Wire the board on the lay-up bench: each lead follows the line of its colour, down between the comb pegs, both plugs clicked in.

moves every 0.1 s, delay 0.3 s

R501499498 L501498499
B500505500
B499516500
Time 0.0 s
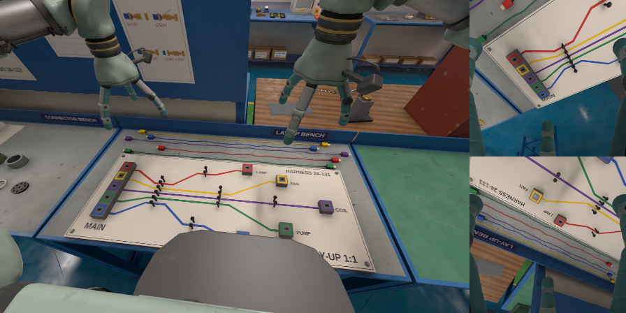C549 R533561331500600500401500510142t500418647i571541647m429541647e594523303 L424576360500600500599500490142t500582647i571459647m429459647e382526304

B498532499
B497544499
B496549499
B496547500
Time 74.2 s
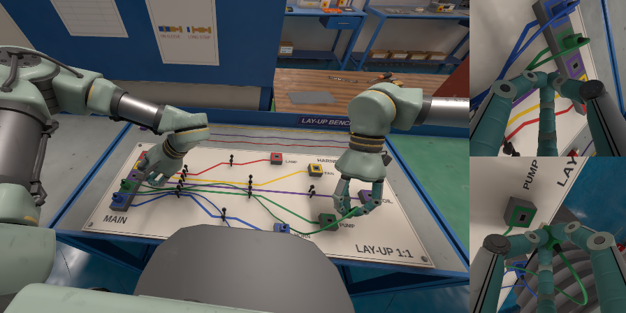C549 R562606300496585447491447416009t500492644i514505646m486504646e617538290 L433607327436577497423436496000t500506647i506496646m495496647e406533323

Lt500497498i496503498m505503497
hold
Li496503497m505503497
hold
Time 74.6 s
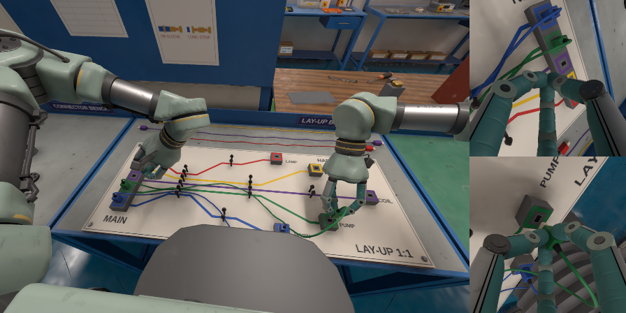C549 R560611302496584446492446416009t500492644i514505646m486504646e615540292 L433604327436577496424436496000t500506647i507496647m495496647e406532323

hold
Lm505502497
R500499498 L500499499t500496498
hold
hold
L500499499
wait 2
R500502500501499500500t500506497i476491485m523493487
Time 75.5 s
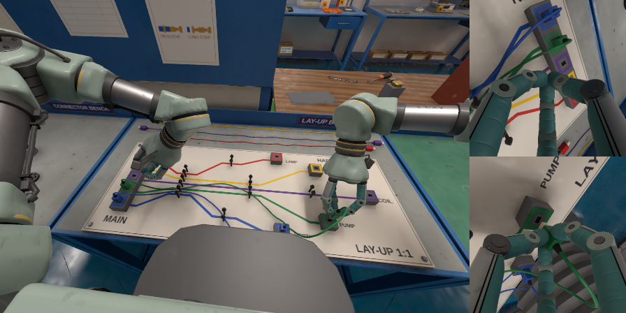C549 R560611301496584446492446416009t500492644i514505646m486504646e616540291 L433604328436576496424436496000t500507647i507496647m494496647e407532323

R500505500501498501500t500507496i475490484m524492486
R499507499
R498507498501499500500
R498506497
R497506496
R498506497
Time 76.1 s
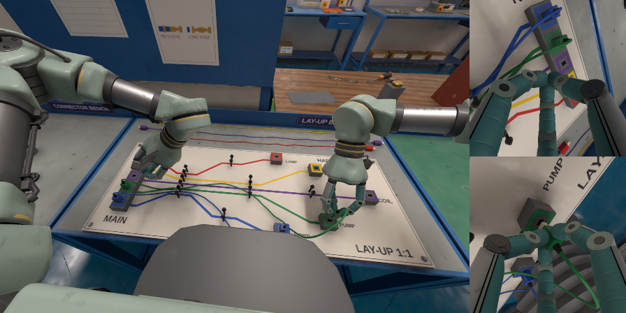C549 R560613302496585447494447415009t500493644i514505646m486504646e616541292 L433604328436576496424436496000t500507647i507496647m494496647e407532323

R499506498
R500506499
R500507499
R500506499
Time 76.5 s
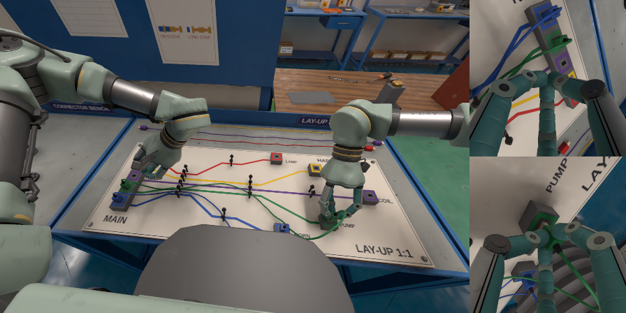C549 R560615301497585448494447415008t500493643i514505646m486504646e615543292 L433604328436576496424436496000t500507647i507496647m494496647e407532323

hold
R500502499
R500501499
Rt500505498i475490484
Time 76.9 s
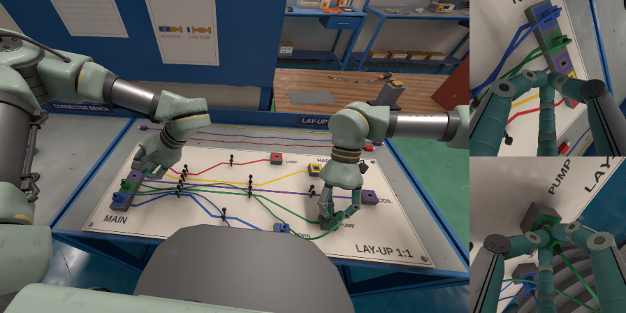C549 R560616301497585447494447415008t500494643i514505646m486505646e615543292 L433604328436577496424436495000t500507647i507496647m494496647e407532323

R500501498
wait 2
R500500499t500504498i480492488m518493490
R500499500t500501499i493497497m507498497
R500498500504500500500t500499500i501500500m499500500
R500497500508500500500t500498500i502501500m499501500
R500494499515501499500t500497500i502501500m498502500
R500491496520501499500t500495500i503502499m497502499
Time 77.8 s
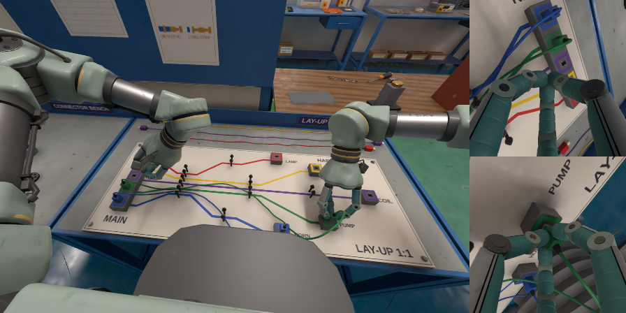C549 R560616301497585448494448415010t500493643i515506646m485505646e615543292 L433604328436576496424436496000t500507647i507496647m494496647e407532323

R499489494525501498500t500492502i503503500m497504500
R499489491527501498500t500492502i501503500
R499490490527501498500t500493502m500503501
R499491490525502499500
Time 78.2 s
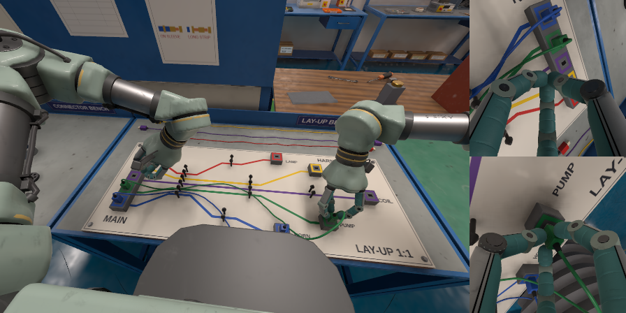C549 R560614301498594466492466406019t500487644i518508646m482507646e620541287 L433604327436576496424436496000t500507647i507496647m494496647e407532323

R499493492519501499500
R499495494513501500500t500499501m501500500
R499497496507500500500
R499498498
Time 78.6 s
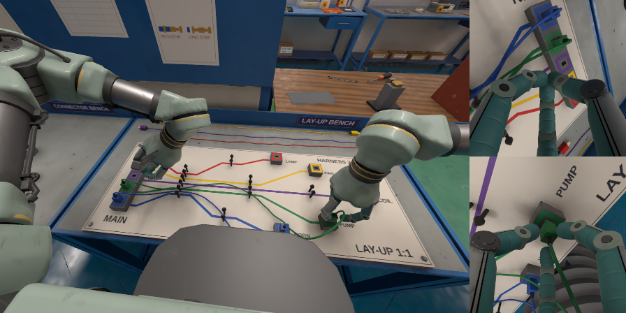C548 R560612299499600494490494401025t500481646i518510646m482510647e625539279 L433604328436576496424436495000t500507647i507496647m494496647e407532323

hold
hold
hold
R499498499500500499500t500505500i496499500m504498500
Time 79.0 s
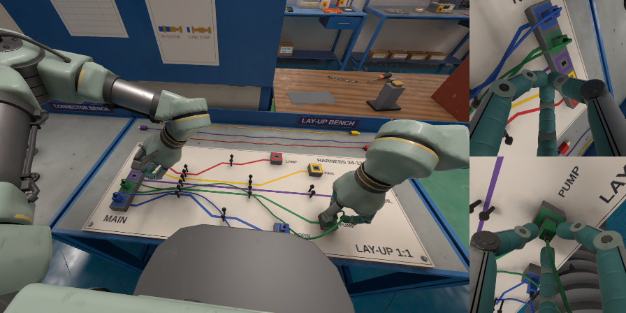C549 R560611299499600500490500400025t500480647i518510646m482510646e626539278 L433604328436576496424436496000t500507647i507496647m494496647e407532323

R499497499
R499497500t500505500i496498500m504498500
Rt500505500i496498500m504498500
Rt500505500i496498500m504498500
Ri496498500m504498500
R500500499i496498500m504498500
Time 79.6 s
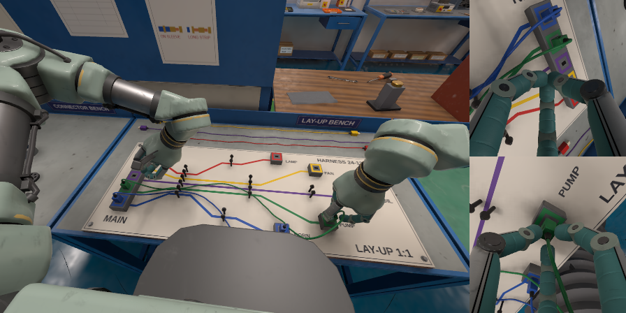C549 R559611299500600500490500400016t500485647i514508646m486508647e625539279 L433604328436576496424436496000t500507647i507496647m494496647e407532323

R500502499t500503498i496498497m504498497
R500505499t500507496i491494494m510494494 Lt500497498
R500507500t500512493i485491490m516491489
R500509500t500512493i483490490m517490489
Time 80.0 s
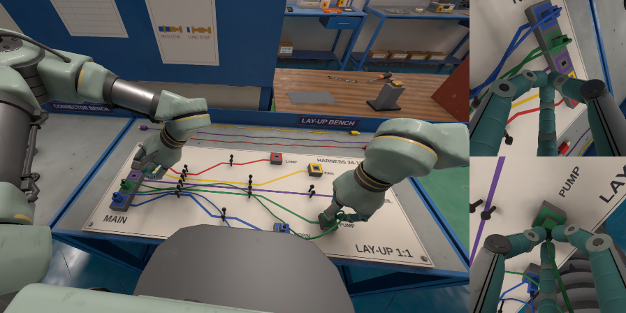C549 R560611299500600500490500400009t500489647i512507647m489507647e625539279 L433604328436576496424436495000t500507647i507496647m494496647e407532323

R500511501t500511494
R500513501m517490490 Lt500496498
R500512501
hold
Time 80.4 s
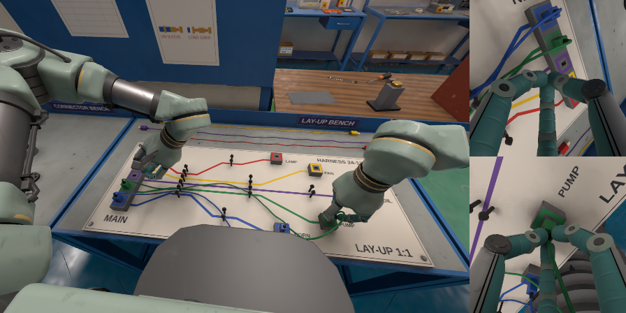C548 R560612299500600500490500400008t500492645i512507646m488507646e626540279 L433604328436577496424436495000t500508647i507497647m494496647e407532323

hold
hold
R500506500i483491491e498500502 L496494512501501499500m504502497
R500501499t500505497i488494494m511494494 L491488525501503498500t500501499i500500499m500499499
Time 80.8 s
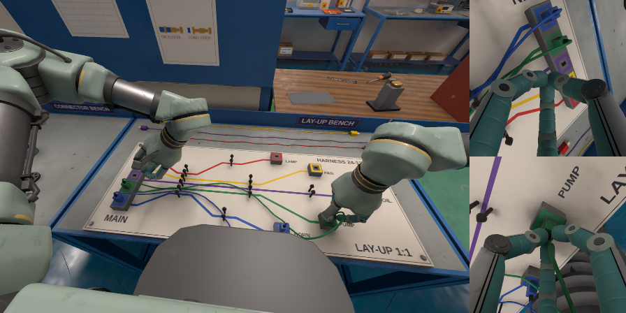C548 R560613300500600500490500400008t500492645i512507646m488506646e626540280 L434604328436577496424436495000t500508647i507497647m494496647e407532324

R500497500t500494500i499500498m501500498 L484483541502504497500t500510500i508496500m492495500
R500495502t500487501i506504500m493504500 L480481551502505496500t500516500i513493500m486492500
R501491507t500486502i508505501m492505501 L476485558503506496500
R501487512501501499500m492504501 L475490561503506495500
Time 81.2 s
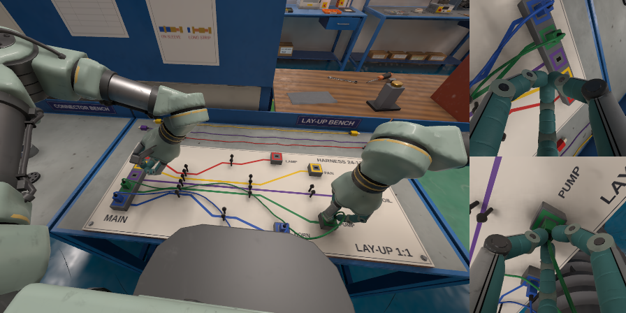C548 R560612299500600499490499400009t500491645i512507646m488507646e625539279 L431601334437578498422437497003t500510646i509496646m493495647e405529321

R503480519502504499500t500497501m496502501 L474496563504507496500t500502500
R505473525503509498500i501500500 L474501564504507496500i501499500m499500500
R512465529506517496500 L474505564504507496500t500499500
R518462531509523495500 L474508563503507495500
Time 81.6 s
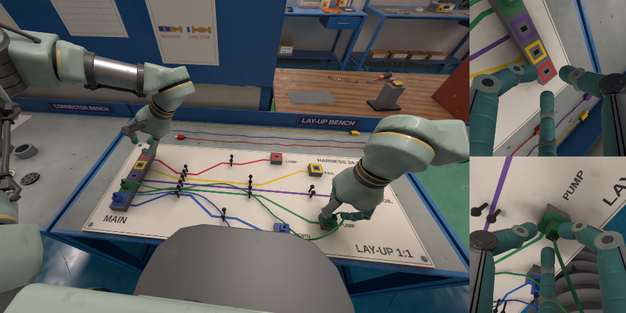C548 R560609303501600500489501401029t500477647i519511647m480511647e625537279 L424598354441581504419441500030t500523646i520490646m480488647e401526318

R528469535510526494500 L475512562503507495500i499500500m501501500
R536480540511527494500m501500500 L475516561503507495500
R542490544510526494500 L477519561504506496500
R545495545510526494500 L477520560504506496500
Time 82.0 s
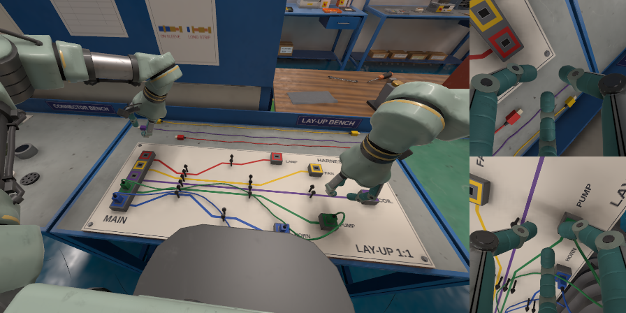C549 R566598313506600508468509406029t500478647i520511647m480511647e624531277 L415600375446584511416446504030t500523646i520489646m480488647e400531319

R546496546510526494500 L481518552504505497500
R546496546510526493500e496498506 L485515540503505497500
R545496545510526493500e494498509 L491509523
R545497545511525493500e492498512 L496504510
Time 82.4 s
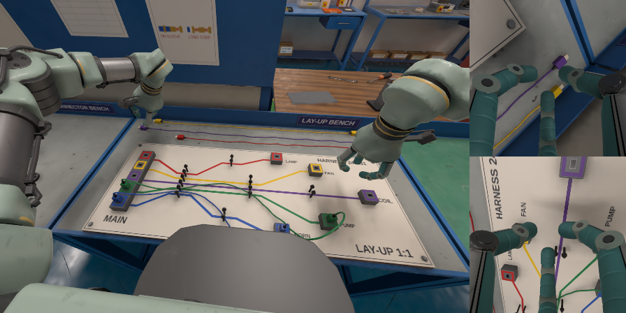C549 R580596328516598515443522421029t500478647i520511647m481511647e625531275 L408606396451586517414449508029t500523646i519489646m481489647e405541324

R544500545511525494500e491504516
R544506545510525494500
R543512545510524494500
R543517545510524494500
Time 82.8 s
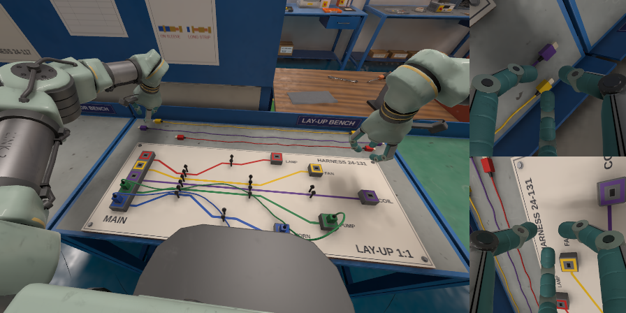C549 R595595344528594520425534444029t500478647i520511647m481511647e624531278 L405609402453586519414451510029t500523646i519489646m481489647e408544325

R542520544510524494500
R542521544510524494500
R542521543510524494500
R541521542510523494500
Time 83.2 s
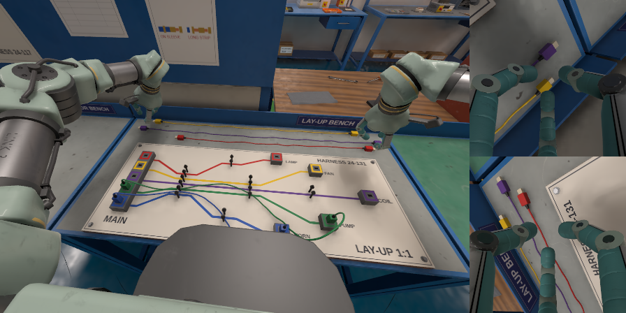C549 R610600359539590520415544470029t500478647i520511647m481511647e620535285 L406609402453586520414450510029t500523646i519489646m481489647e407544325

R535518536509520495500
R527514529507515496500
R516508517504509497500
hold
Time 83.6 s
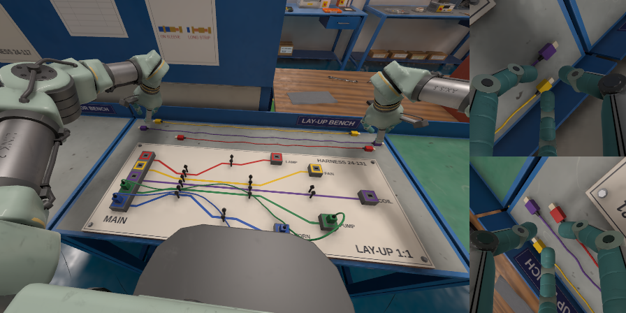C549 R624607373550585517414551498029t500478647i520511647m481511647e612543295 L405609402453586520414450510029t500523646i519489646m481489647e407544325

R501500501501502499500
hold
hold
hold
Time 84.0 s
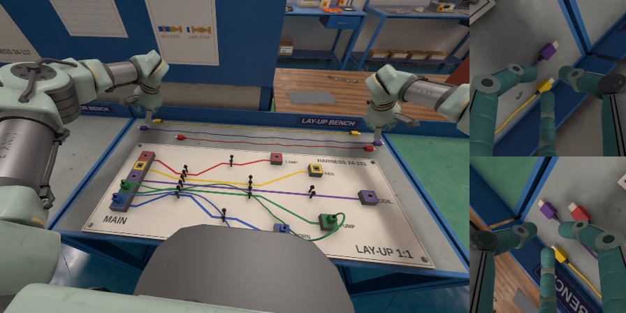C549 R628610377553583515415553507029t500478647i520511647m481511647e608546299 L406609402453586520414450510029t500523646i519489646m481489647e407544325

R512510502 L489511503
R524521506500499501500 L477522507
R535531508 L466533510
R536533510 L465534510
R526528506501499500500 L475529507
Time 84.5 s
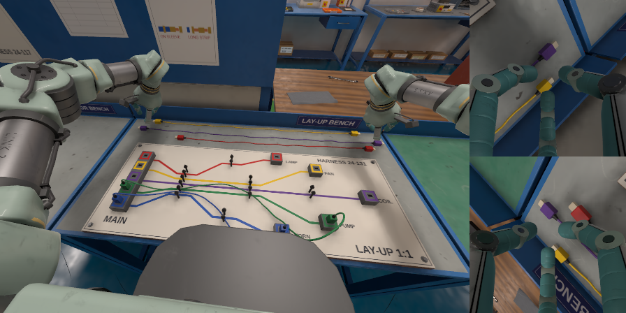C549 R630611378553583515415553508029t500478647i520511647m481511647e608549300 L404611402453586520414450510029t500523646i519489646m481489647e407547325

R514521502 L486522502
R504514499 L496515499
R500509498 L499510498
hold
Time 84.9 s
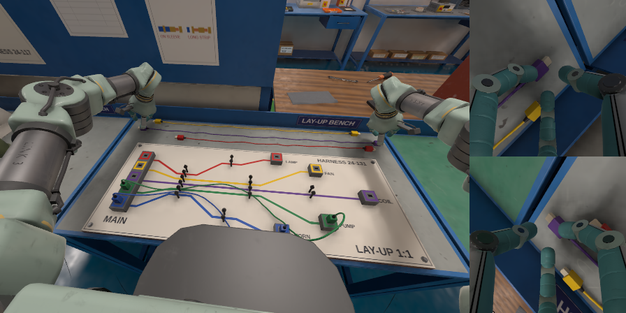C549 R641622381552584516415552507029t500478647i520511647m481511647e605557302 L394622406453586519414451510029t500523646i519489646m481489647e409555326

R499502498
L501499498
hold
R499498498
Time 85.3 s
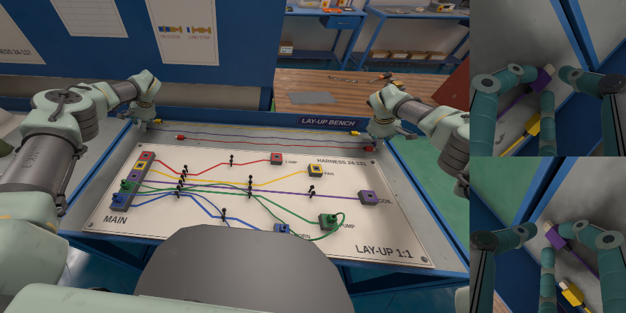C549 R641626381552584516415552507029t500478647i520511647m481511647e604559303 L393626406453586520414450510029t500523646i519489646m481489647e409558326

hold
hold
hold
R499498497 L500498497
R499497497
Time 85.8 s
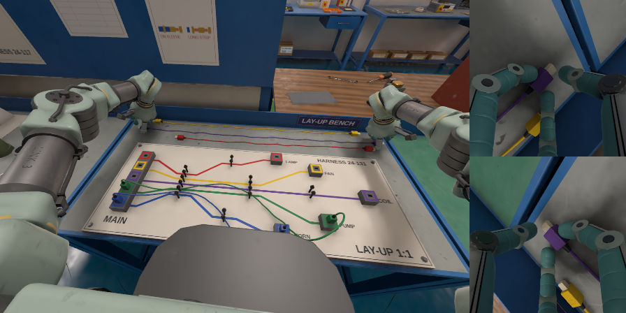C549 R641626381552584516415552507029t500478647i520511647m481511647e604560302 L394626406453586520414450510029t500523646i519489646m481489647e409557326

R499497497
hold
hold
R498500498t500505500i496498500m504497500 L500499498t500496500i497502500m504503500
R497500498t500506500m505497500 L501499497i496502500
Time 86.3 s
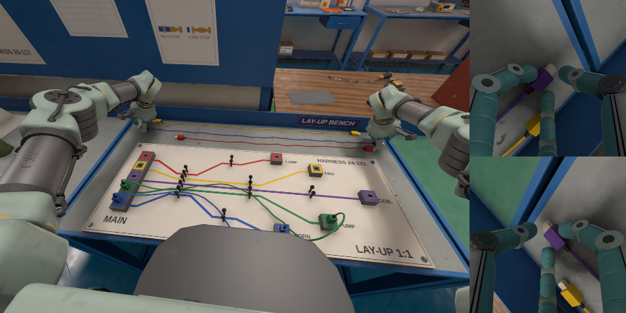C549 R641626381552584516415552507029t500478647i520511647m481511647e604559302 L394626406453586520414450510029t500523646i519489646m481489647e409557326

R497501498t500506500i496498500m505497500 L501500497t500496500i496502500m505503500
R498499497t500501499i499500499m502499499 Lt500496500i496502500
R498499491500496499500t500502498i497499498m504498497 L500499497500505502500t500498499i497501498m504502498
R498499484499492497500t500501499m504498498 L501500497500510504500i497501498
R497500481497491491500i497499499 L502501497499511511500
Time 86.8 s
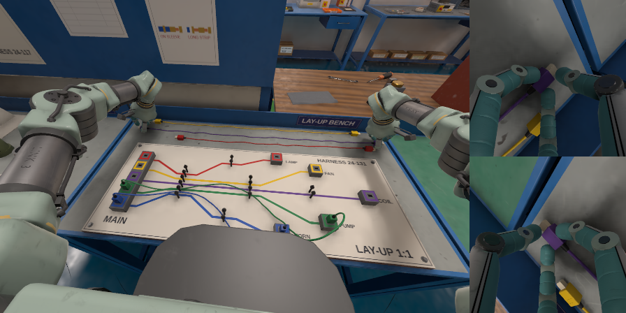C549 R641626381552584516415552507019t500484647i517509647m484508647e604559302 L394626406453586520414450510020t500518646i516491647m484492647e409557326

R495502482494494485500m503499499 L503502497499507517500
R494505489491501478500 L504505498499501524500
R494507495490507474500 L505507499499496527500
R494507500492509476500 L505508500500493526500
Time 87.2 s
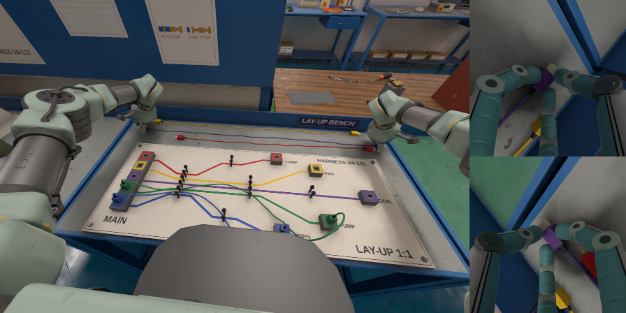C549 R640626377557580519419559499018t500485646i517509646m485507646e610557298 L394626406447581524420443518018t500517645i516492646m485493646e407557326

R495505500494508480500 L504506499500494521500
R497502499497505488500 L503502498501496513500
R498501498498503494500m503501499 L501501497
L500500497500499502500
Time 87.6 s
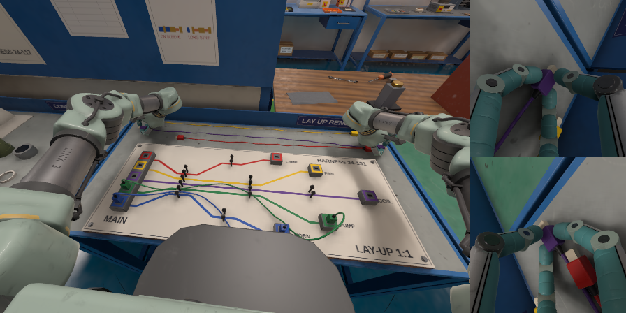C549 R639628375577563506437578497017t500485646i516506645m485506646e598562307 L395628406425563520439423515017t500517645i516494645m485494646e423564330

hold
hold
R500500498500500500500
hold
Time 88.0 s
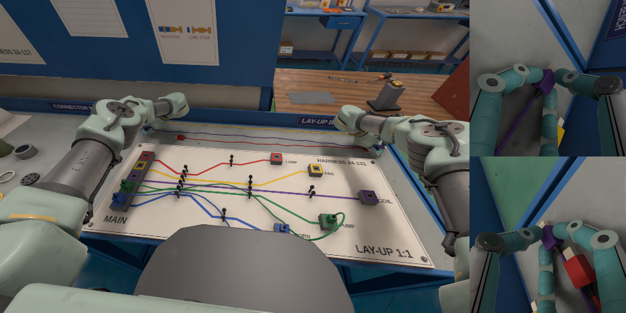C549 R639628376581559503442581498016t500485646i516506645m485506646e594564309 L395628406421559519443419514017t500517645i516494645m485495646e427566330

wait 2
Rt500504499i493500498m507499498 Lt500497499i493500498m507501498
Rt500508496i488497495m512496494 Lt500493497i488503495m512504494
Rt500510495i485495493m515494492 Lt500490496i485505493m516506492
Rt500507496i485495493m515495492 Lm515505492
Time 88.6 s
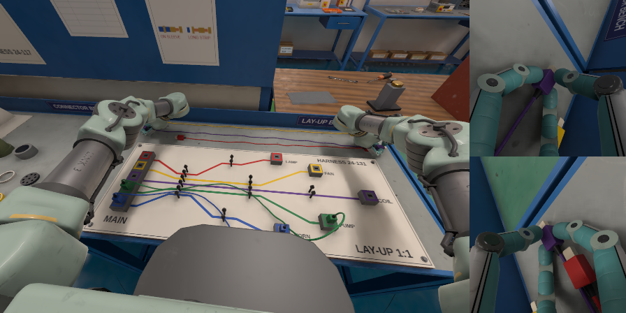C549 R639628376581558503442581498016t500486646i516506645m485505645e594564309 L395628406421558519443419514016t500516645i516495645m485495646e428566330

Lt500496497i485504493m515504492
Lt500496498
R499499498m515496492
hold
Ri485496492
Li485503493
Rt500505498
hold
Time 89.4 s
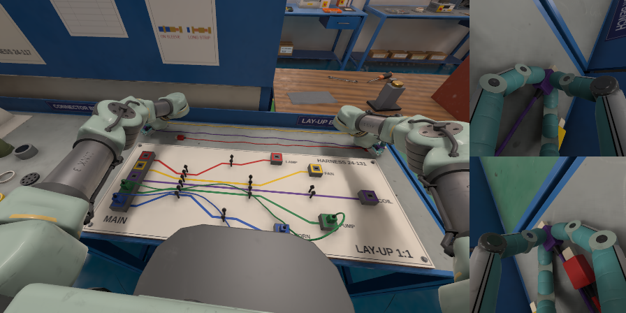C549 R639628376581558503442581498011t500490644i515504645m486504645e594564309 L395629406421559519443419514011t500511643i515496645m486496645e427566330

Ri485497493 Lm516503492
Rm516497492
hold
Lt500497498
R499497497 L500497497
R498486493 L500489493
R496472488 L500478488
R495453482t500504498i484497492 L499464481i484503492
R494440477 L499455475
R494433474 L499450472m516503492
R494432473 L499449472
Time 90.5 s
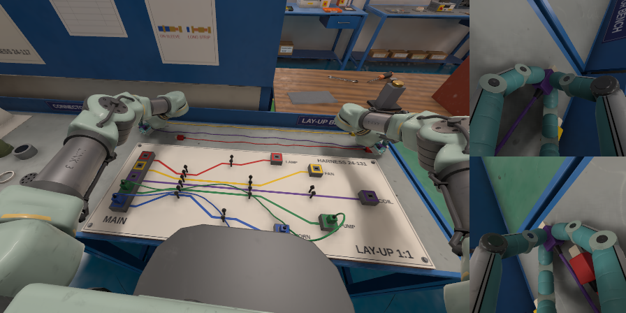C549 R638622373581559504442581497011t500490644i515505645m486505645e598557306 L395624403421559519443419514011t500511643i515496645m486496645e422559329

R495436473500501501500t500503498i483496492 L500453472497502498500
R496441472500501502500 L501458471494504496500
R498449471500502503500 L503466470490508493500
R500456469500502504500m516497492 L505473468486511490500t500498499
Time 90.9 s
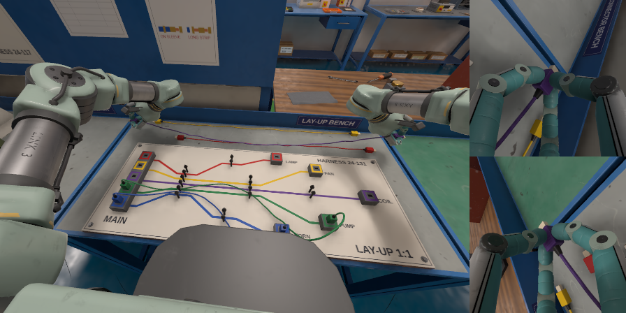C549 R636601365581559504441581498011t500490644i515505645m486505645e606538299 L395608395422559519443419515011t500511643i515496645m486496645e411542326

R504463467499503505500 L506481467482515486500i484502492
R507469466500503506500 L507487466478518484500
R509473466500503506500i483497491 L508492466476520482500m516502492
R509475466500503507500 L509493467475522481500
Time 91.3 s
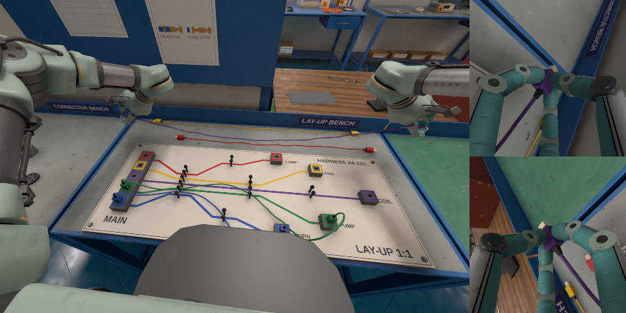C549 R636586355578562503438578499011t500490643i515505645m487505645e612526290 L397599385430569519438428532011t500511643i515496645m486496645e401531319

R509475466500503507500m517497492 L509494466474522481500m517502492
R508475465500503507500t500502499 L509494467474522481500
R508474465500503507500 L509494466475521481500
R507475465500503507500i482497491e511486469 L509495467475521481500i483503492
